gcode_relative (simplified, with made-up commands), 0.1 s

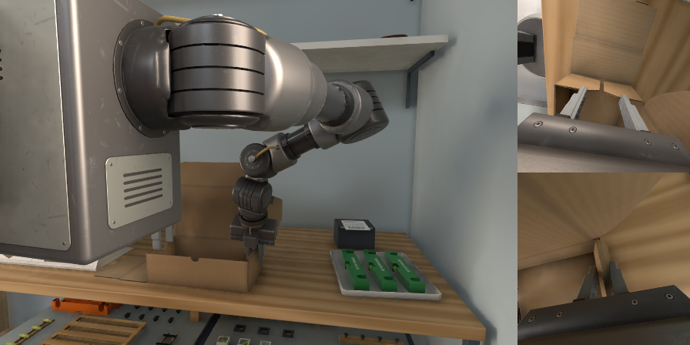R 542 -152 52, 46 11 -88, 8 -99 -8, 22. L 497 97 84, 1 0 -100, 100 7 1, 59. Base. Camera -276 -411 365, 95 29 -10, 29 -96 0

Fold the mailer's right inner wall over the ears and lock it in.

T1 G91 G1 X0.2 Y-1.7 Z-1.5 A-1.5 B0.0 C0.0 S11.8
T2 G91 G1 X0.0 Y0.0 Z0.0 A0.0 B0.0 C0.0 S58.8
